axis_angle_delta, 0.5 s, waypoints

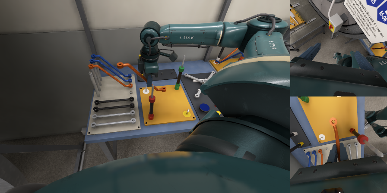R 402 -358 165, 1 0 -100, -82 57 0, 10. L 108 322 525, 54 -2 -84, 9 -99 8, 110. Base. Head -42 48. Camera 88 -53 561, 50 -45 -74, -67 -74 0

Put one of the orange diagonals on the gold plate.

right position: -11.7 -4.5 -0.4; rotation: -0.06 0.99 -0.12 0.4; gripper: 0.0
left position: 0.0 0.0 0.0; rotation: 0.29 -0.94 0.19 0.1
base: 0.0 0.0 0.0
head: 0.1 0.0
